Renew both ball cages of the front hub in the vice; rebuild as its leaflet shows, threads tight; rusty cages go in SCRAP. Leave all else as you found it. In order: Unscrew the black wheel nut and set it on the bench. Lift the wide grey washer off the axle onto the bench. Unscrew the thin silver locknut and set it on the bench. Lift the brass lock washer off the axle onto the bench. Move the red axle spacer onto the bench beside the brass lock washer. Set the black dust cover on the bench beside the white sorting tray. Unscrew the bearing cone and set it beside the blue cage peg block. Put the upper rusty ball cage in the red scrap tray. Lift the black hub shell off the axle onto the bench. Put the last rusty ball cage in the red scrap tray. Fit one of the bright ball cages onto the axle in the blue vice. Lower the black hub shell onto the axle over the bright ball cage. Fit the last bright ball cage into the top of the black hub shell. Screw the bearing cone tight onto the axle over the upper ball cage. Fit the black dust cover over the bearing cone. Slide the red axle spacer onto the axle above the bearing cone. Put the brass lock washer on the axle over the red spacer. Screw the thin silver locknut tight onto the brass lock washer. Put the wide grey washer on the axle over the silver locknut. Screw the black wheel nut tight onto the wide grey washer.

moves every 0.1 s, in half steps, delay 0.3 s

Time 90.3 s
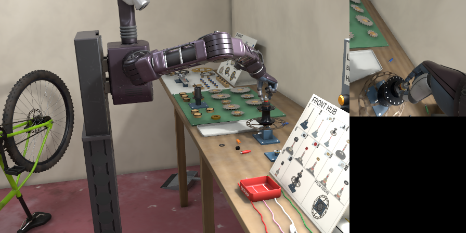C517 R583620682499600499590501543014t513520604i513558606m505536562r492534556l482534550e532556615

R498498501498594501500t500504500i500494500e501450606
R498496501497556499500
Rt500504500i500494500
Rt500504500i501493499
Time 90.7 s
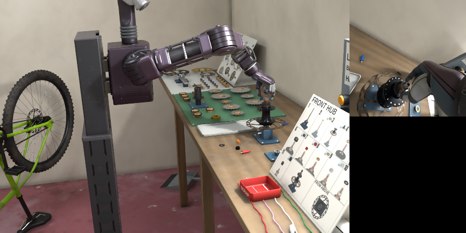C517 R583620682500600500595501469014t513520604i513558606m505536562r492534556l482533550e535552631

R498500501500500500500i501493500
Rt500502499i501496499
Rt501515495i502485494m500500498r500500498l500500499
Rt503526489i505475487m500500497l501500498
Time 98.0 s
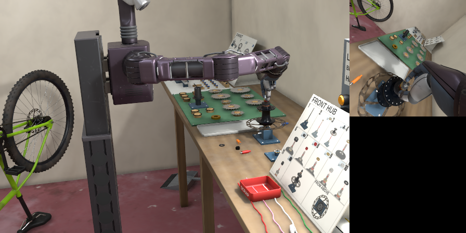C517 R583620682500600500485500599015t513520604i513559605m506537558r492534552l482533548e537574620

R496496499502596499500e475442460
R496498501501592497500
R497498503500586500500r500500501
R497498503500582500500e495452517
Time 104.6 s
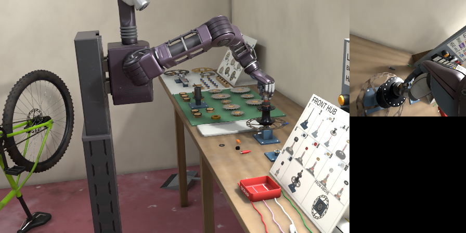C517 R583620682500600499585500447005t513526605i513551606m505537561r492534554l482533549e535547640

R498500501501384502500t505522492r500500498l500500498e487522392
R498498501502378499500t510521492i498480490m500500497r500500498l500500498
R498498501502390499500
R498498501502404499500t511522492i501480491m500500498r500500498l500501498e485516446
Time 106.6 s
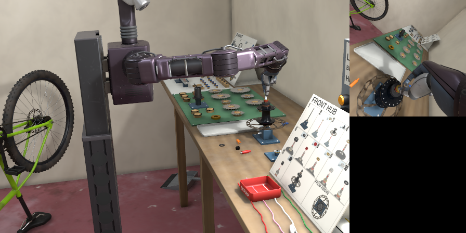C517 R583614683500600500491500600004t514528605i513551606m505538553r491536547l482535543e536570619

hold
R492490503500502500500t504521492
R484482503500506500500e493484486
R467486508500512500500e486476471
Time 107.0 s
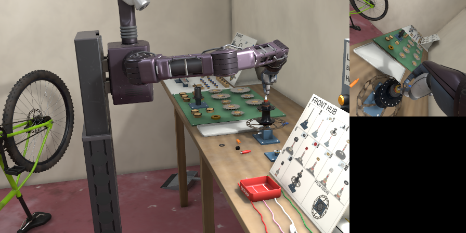C517 R583614683500600500491500600004t512528605i513551606m505538553r491536547l482535543e536570619

R445496513498520501500
R421512517497532499500
R405524521499544498500
R407538520502548499500t502521492i504478490
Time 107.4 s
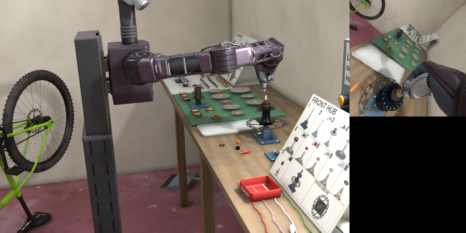C517 R579612683500600500497500600004t513528605i513551606m505538553r491536547l482535543e535567616

R416550519503550501500
R426564518501552502500e495498493
R436578516501556502500e509550497
R448592514501560502500e518584504
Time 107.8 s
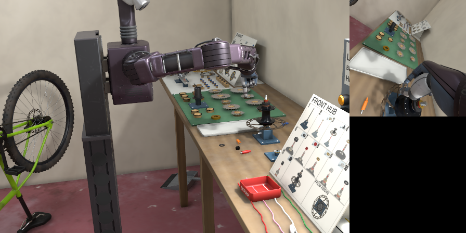C517 R562618687501600499527501596004t513528605i513551605m505538553r491536547l482535543e529561607

R463602509502562499500e521596518
R474606509501558497500
R482600509501550497500
R491588505501538497500
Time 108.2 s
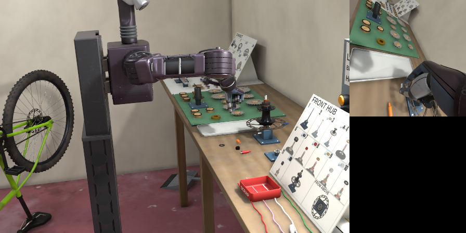C517 R549635689499600499562501578004t513527605i513551605m505538553r491536547l482535543e530568606

R496572501499526498500
R497554499500514500500e499540515
R498536501500506500500e501520508
R498522501t501515495i502485494
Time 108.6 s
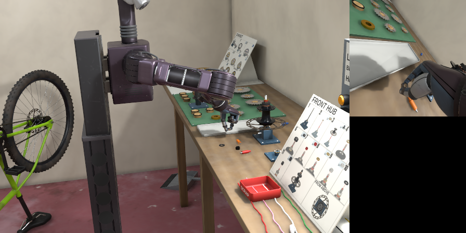C517 R546655690500600500584500555004t513527605i513551605m505538553r491536547l482535543e533588612

Rt500504499i500495499
R500502500500498500500t500499500i500501500
R501500502t500497500i500503500
Rt500495500i500505500
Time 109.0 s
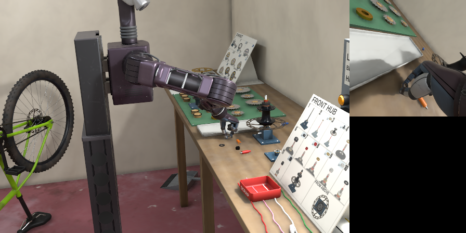C517 R546662690500600500586500551005t513527605i513551605m505538553r491536547l482535543e533594614

Rt500493499i500507499m500499504r500500501l500499503
Rr500498505
Ri500502500m500499507r500499504l500499505
R498490501t499500500m500500505r501498504
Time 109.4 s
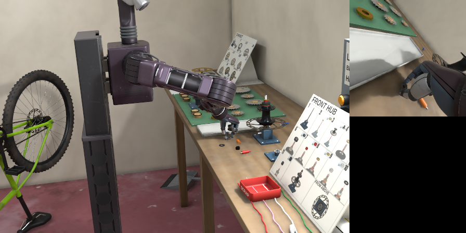C517 R546662690500600500586500552010t513523605i513555606m505538553r491536547l482535543e532594614

R498474501m500500505r500499504l501499503
R499464503m500500502r500499504l501499502
R499466503t500501500m500500502r500500502l501500501
R496476501r500500501l500500501
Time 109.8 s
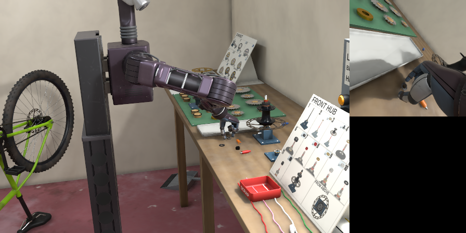C517 R546660690500600500586500552016t513519604i513559605m505536560r492534552l481533548e533594614

hold
Rr500500501
hold
hold
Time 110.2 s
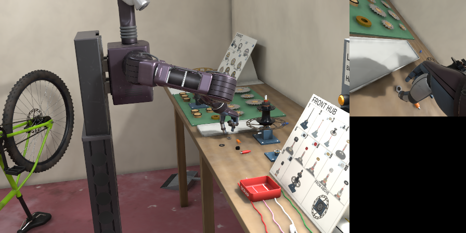C517 R546654690500600500586500552015t512520604i513559605m505536562r492533555l482533550e533590613

R499500503
hold
R501500502
R501500502
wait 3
Rt500497501i499505501
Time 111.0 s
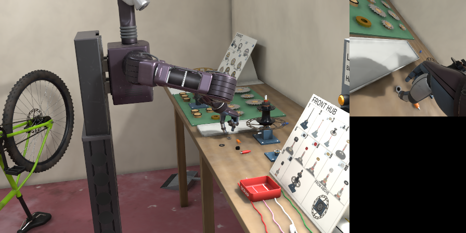C517 R547655690500600500586500552015t512520604i513559605m505536562r492533555l482533550e533590613

Rt500487502i499515502
Rt500476501i500525500
Rt500474498i500524497
Ri501516496
Rt500490498
hold
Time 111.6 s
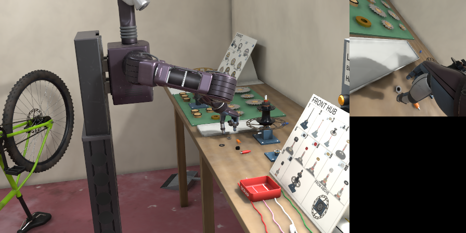C517 R547655690500600500586500552034t512509606i512573607m505536562r492533555l482533550e533590613

hold
R499484503t501506501i500496500
R501466502503500501500t501510498i500489492
R503452501505500502500t500514493i500489491
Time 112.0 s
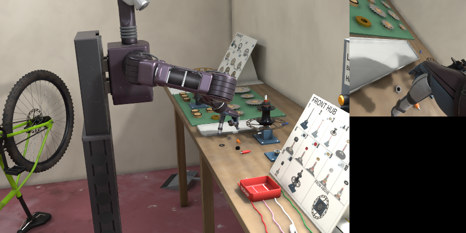C517 R547655690500600500586500552058t512490603i513586605m505536563r492533555l482533550e533590613

R504446499506500504500t500513488i500492488e497458486
R506442498506500504500t499511488i500492490
R508442499508500504500t501511492i501490494
R512444498508500506500t501510497i501490497
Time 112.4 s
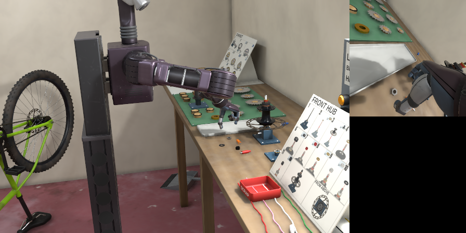C517 R547648690499600503586500552039t513503600i513573599m505536563r492533555l482533550e533586612

R518444496508500506500t500505499i500496499m500500499
R522446496508500506500t500503500i500497500m500501500
R527448497511500507500
R530452494511500507500
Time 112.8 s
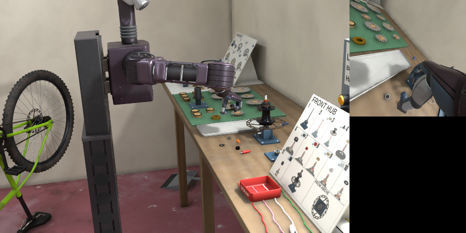C517 R549636690495600508586500552021t514515591i514562591m505536563r492533555l482533550e531578608

R535456492511502507500t500499500i500499500
R540460492510502505500t500503499i501494498m500499498r500501499l501500499e489476487
R542464494510500505500t500501500i500501500m500499500r500501500l501500500
R546468492510500505500i500501500
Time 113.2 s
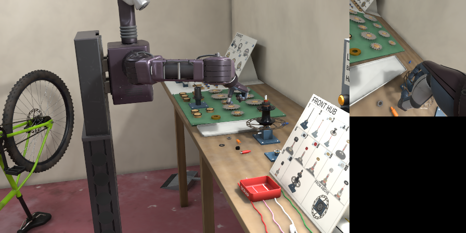C517 R555626689491598515586500552019t514517591i514560591m505537562r492533555l482533550e529573604

R551472488511500507500m500500501r500500501
R551480488508500506500
R554484490508500506500
R554490490508500504500
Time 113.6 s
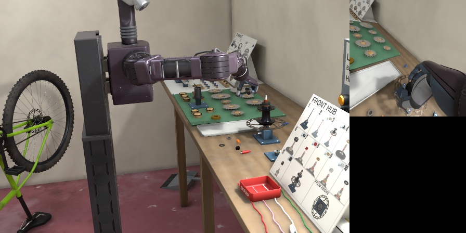C517 R564618687487596523586500551017t514518591i514560591m505536562r492534555l482533550e527569602

R554494490508502504500
R550498491508502504500
R544506493505500502500
R528524494503500501500
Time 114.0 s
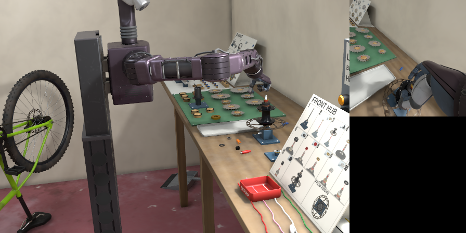C517 R576616684483594528586500551017t514518591i514560591m505536562r492534556l483533550e528570602

R510536499e504512505
R500536500
R498524501
R496514501
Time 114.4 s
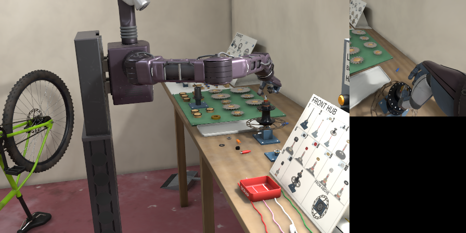C517 R583619683481593531586501551017t514518591i514560591m505536562r492534556l483533550e529573605

hold
hold
hold
R499498503
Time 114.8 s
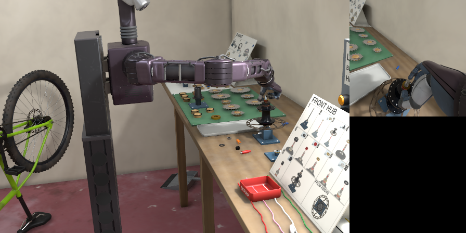C517 R583623683481593531586500551017t514518591i514560591m505536562r492534556l483533550e530575605

Rt501505500i500496501
hold
Ri501495500
Ri501495500
Rt500502500i501495500
Ri500495500
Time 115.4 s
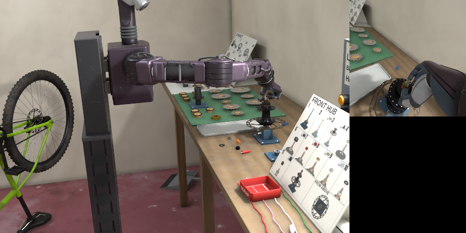C517 R583623683481593531586500551012t514522591i514557592m505536562r492534556l483533550e530575605

Rt500503500i500495500
Rt500499499i500499499
Rt500502498i500497498m500500499r500500499l500500499
Ri501497498m500500497r500500497l500500498
hold
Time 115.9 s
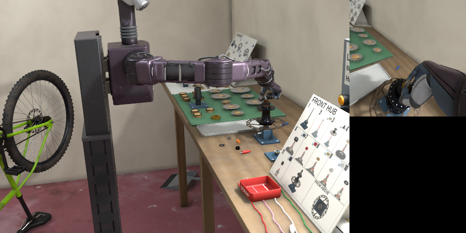C517 R583623683481593532586500551007t514524591i515551592m505536562r492534556l483533550e530575605

R498494501t500502500m500500497l500500498
R498486501m500500497r500500498l500500498
R499476503
R497470503r500501498l500501499
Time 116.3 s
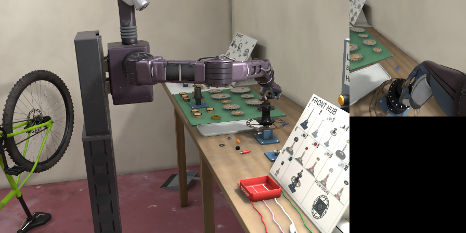C517 R583623683481593531586500551007t514524590i515552592m505536560r492534553l482533548e530575605

R496470501
R496476501
hold
R499494503
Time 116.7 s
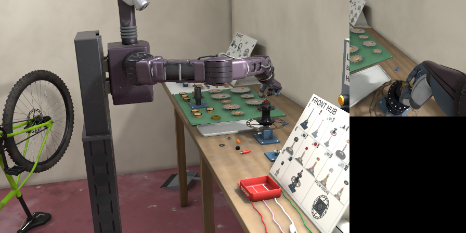C517 R584619683481593532586500551007t514524591i515551592m505536557r492534551l482533547e530573605

hold
hold
hold
hold
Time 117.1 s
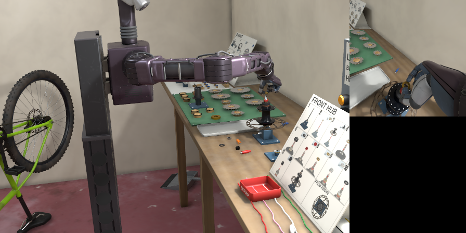C517 R583616683481593531586500551007t514524591i515551592m505536557r492535551l482534546e529572605

hold
R496500501
hold
hold
hold
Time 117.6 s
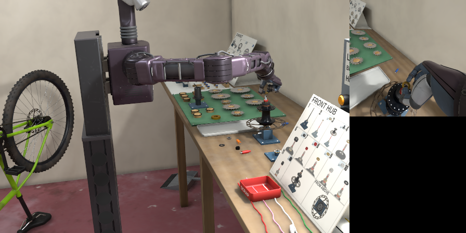C517 R583616683481593531586500551007t514524591i515551592m505536557r492535551l482534546e529572605

R491488499
R479480495
R455484482
R429496468
R404510457e443502429
R389522450e430508423
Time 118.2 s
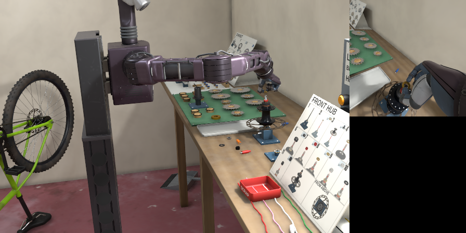C517 R582615682481593532586500551007t514524591i515551592m505536557r492535551l482534546e528571603

R385538450t501503498e426518429
R390554452i500497499l500500499e424526436
R400574457501498502500t501504497m500501499r500500499e429534444
R413590463i500496499m500501498r500501498l500500498e437534459
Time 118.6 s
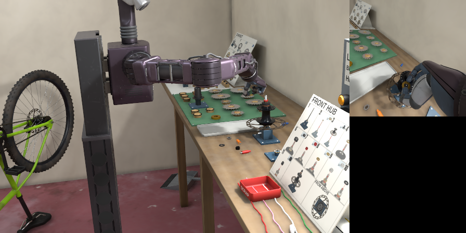C517 R564616674482593532586500551007t514524591i515551592m505536557r492535551l482534546e518571590

R431606472501500502500t500503498
R446618479t500501499i501497499
R466616487m500500501r500500501l500500501
R478608493r500499501
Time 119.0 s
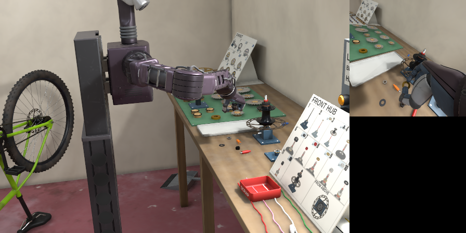C517 R544630664482593532586500551007t515525590i515552592m505537556r492535550l482534545e503578579

R490586497i500496498
R496566499
R498546501t499502499
R499528503t499501499i500497498
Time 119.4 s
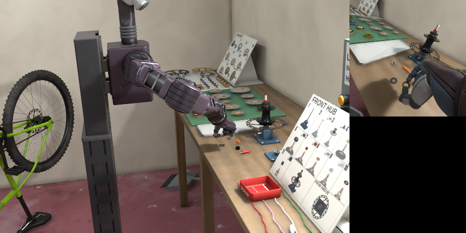C517 R536654661481593532586500551007t515525590i515552593m505537556r492535550l482534545e500587578

R499512503500498500500t500501500i500499500
Rt500499500i500501500
R501500502t500496500i500503500
Rt500494501i500506500
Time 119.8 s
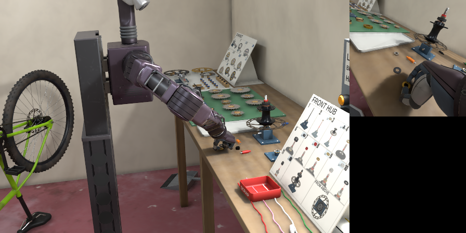C517 R535664660481593532586500551007t515525590i515552593m505537556r492535550l482534546e502592580

Rt499495500i499508499m500499503r500500502l500500501
Rm500499504
Ri499503499m500500504l500500501
Rm500500503r500500502l500500501
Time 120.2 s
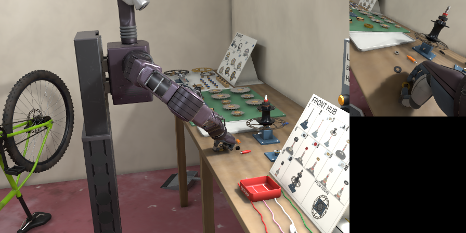C517 R535665660480593532586500552012t515521590i515555593m505537556r492535550l482534546e502592580

Rl500500501
Rl500500501
R501500502m500500501r500499502l501499503
Rr500499502
hold
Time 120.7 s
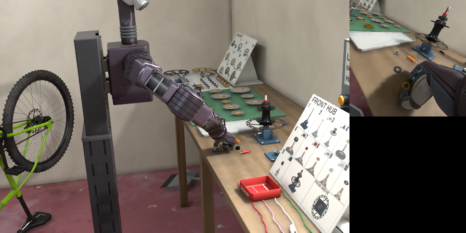C517 R535665661481593532586500552017t514519590i514560591m505537562r492535553l481534547e502592580

hold
R498482501
R501462502
R503430503t500503499i500497499m500500499r500500499l500500499
R509406507t500501500i500499500m499500500r499500500l500500501
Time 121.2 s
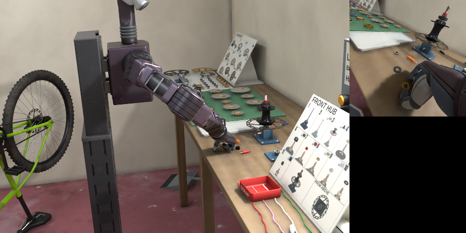C517 R536665661480593532586500552017t514519590i514560591m505537562r492534555l482533550e502592580

R519386512t500503500i500497500m500500499l500500499e497446491
R534380518t500499501i500500501m500500501r500500501l500500501
R552384526t500500501
R565396534i500501500
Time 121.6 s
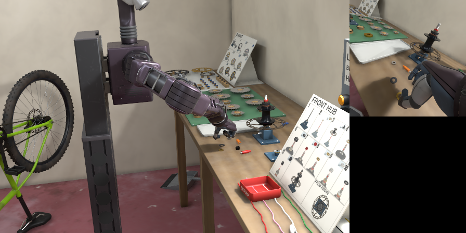C517 R537649661481593532586500551015t514520590i514559591m505537562r492534555l482533550e500586578

R583412543
R596428549
R608446553500502500500e573470563
R610462554e572474572
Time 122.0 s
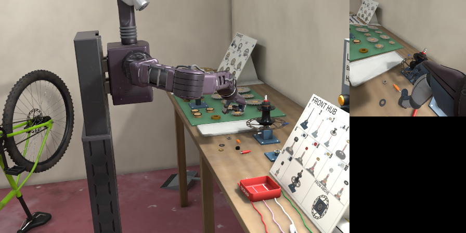C517 R549626666481593532586500552015t514520591i514559592m505537563r492534556l482533550e505576580

R602478549
R587490543
R564502530
R543514521
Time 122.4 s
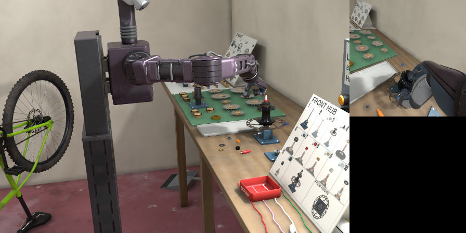C517 R570616677480593532586501551015t514520591i514559592m505537563r492534556l482533551e520570593

R523530511
R506542504
R498540501
R496528501
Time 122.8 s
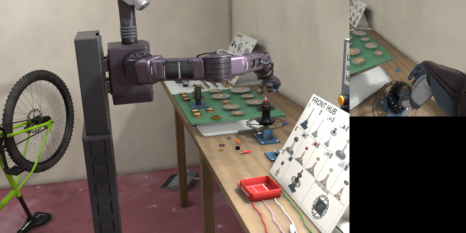C517 R583617683480593532586501551015t514520591i514559592m505537563r492534556l482533551e529571604

R498512501
hold
R498500501
hold
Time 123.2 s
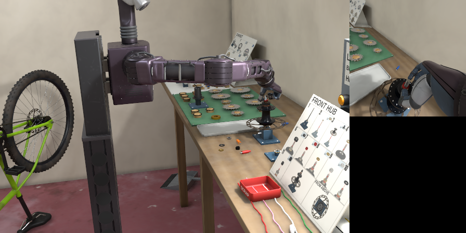C517 R583624683480593532586500551015t514520591i514559592m505537563r492534556l482533551e530574605

hold
Rt500505499i500495500
hold
Ri501495500
Ri501495500
Ri501495500
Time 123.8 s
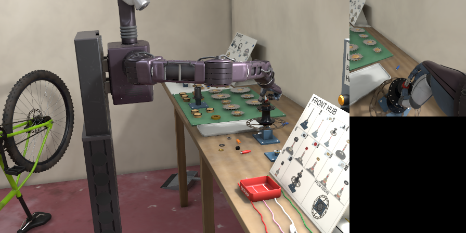C517 R583624682481593532586500551012t514522591i514557592m505537563r492534556l482533551e530575605

Rt500498500i500495500
Rt500496500i500495500
Rt501500500i500499499
Rt501504499i501497498m500500498r500500498l500500498
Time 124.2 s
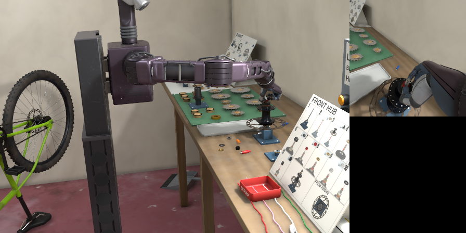C517 R583624682481593532586500551006t514525590i515551592m505537563r492534556l482533551e530575605

Rm500500497l501500498
Rt500504499i500496498r500500497
Rm500500497l501500498
R497496503i501495498m500500497r500500498
R497490503r500500498l500500498
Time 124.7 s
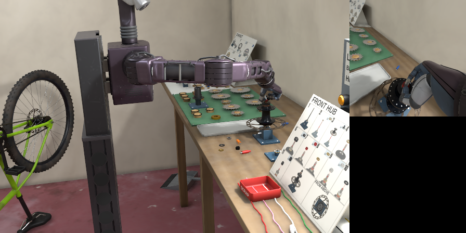C517 R584624682481593532586500551005t515525590i516549591m505537561r492534554l482533549e530575605

R497480503m500500497r500500498l500500498
R496466501e497480497
R494462502m500500497r500500498l500501498
R494468502
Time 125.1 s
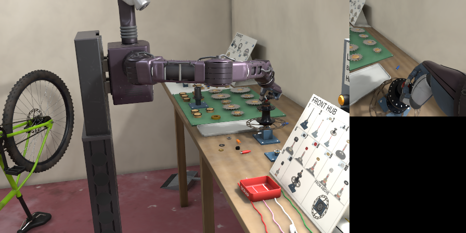C517 R584623683481593532586500551005t514526590i515549592m505537558r492534552l483533547e530574605

R496480501
R498490501t501504499i501494498m500501499r500501499l500501499
hold
Rt501505498
